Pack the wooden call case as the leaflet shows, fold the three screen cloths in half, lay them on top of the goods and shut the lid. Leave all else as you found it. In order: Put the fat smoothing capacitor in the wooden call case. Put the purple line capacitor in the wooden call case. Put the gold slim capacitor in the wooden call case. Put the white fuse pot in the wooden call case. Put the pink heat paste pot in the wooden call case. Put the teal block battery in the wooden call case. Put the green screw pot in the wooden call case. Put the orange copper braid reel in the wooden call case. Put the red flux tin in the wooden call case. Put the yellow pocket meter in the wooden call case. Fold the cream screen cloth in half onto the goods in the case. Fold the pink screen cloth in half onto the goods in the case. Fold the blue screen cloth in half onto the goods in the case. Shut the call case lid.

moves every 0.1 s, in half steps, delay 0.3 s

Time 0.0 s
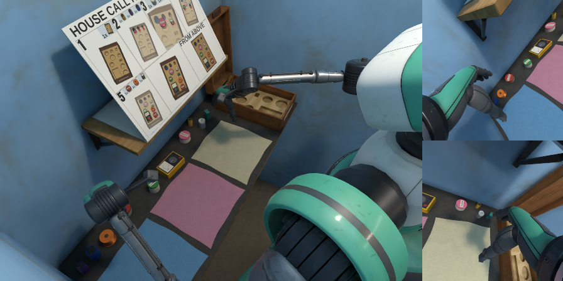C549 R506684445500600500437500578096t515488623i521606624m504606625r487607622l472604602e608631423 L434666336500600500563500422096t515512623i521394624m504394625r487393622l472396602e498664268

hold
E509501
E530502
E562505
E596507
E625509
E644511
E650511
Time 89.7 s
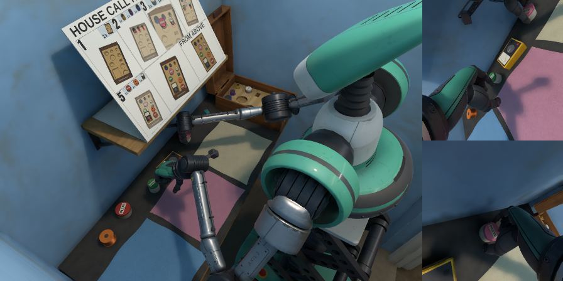C549 R465721448505600504482497598036t515512624i515582625m507544574r490540566l479540559e552670433 L459707378481597482569500428018t515476624i515430625m506457574r490460566l479461560e505680289

Rt500503500i500495500
Rt500502500i500497500
Rt501509499i501491499m500500498r500500498l500500499
Rt502517497i502484497m500500497r500500497l500500497
Rt502519497i502482496m500500497
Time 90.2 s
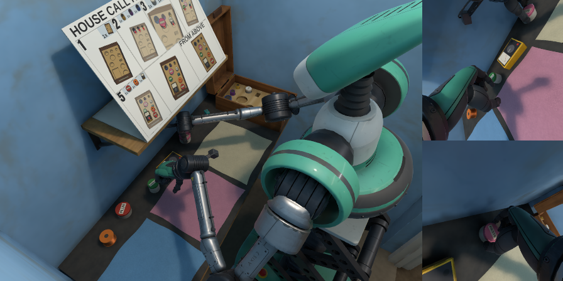C549 R465721448505600504482497598030t515516624i515577626m507544574r490540566l479540559e552670433 L459707378481597482569500428018t515476624i515430625m506457574r490460566l479461560e505680289

Rt502520496i502480495m500500497r500500497
Rt501520496m500500497r500500497l501501498
Ri502481496m500500497l501501498
Rm500500497r500500497l501501498
R500496500m500500497l500500498
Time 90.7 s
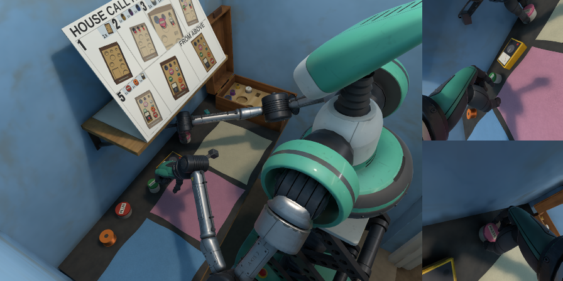C549 R465721448505600504482497598027t515517624i515575625m507544571r490540563l479540556e552670433 L459707378481597482569500428018t515476624i515430625m506457574r490460566l479461560e505680289

R501484498m500500497r500501497l500500498e501496511
R506468499e503492525
R513452500500496500500m500500497r500501498l500501498e510488543
R520444503500490500500e519486557
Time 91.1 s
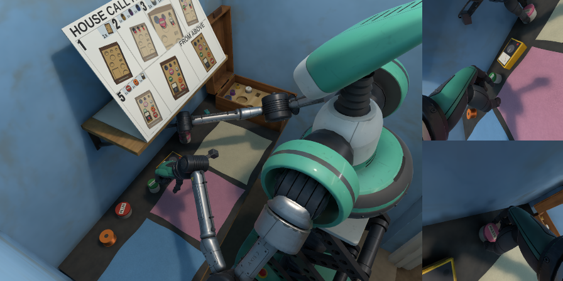C549 R465721448505600504482497598027t515517624i515575625m507544567r490540559l479541554e552670433 L459707378481597482569500428018t515476624i515430625m506457574r490460566l479461560e505680289

R531458509500478500500e535494570
R541478516498470499500m500501499r499501499e552508573
R544490521498464499500e563516569
R543494523498462499500e565514563
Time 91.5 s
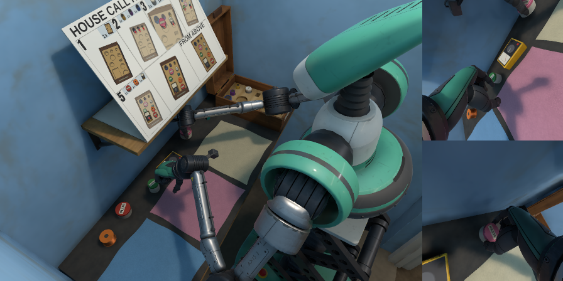C549 R467712448504600505478496598027t515517624i515575625m507544563r490541557l478541551e554668441 L459707378481597482569500428018t515476624i515430625m506457574r490460566l479461560e504680289

R543494523500462500500
R542492520500464500500
R542492520500464500500e568510543
R541492522498464499500e569506538
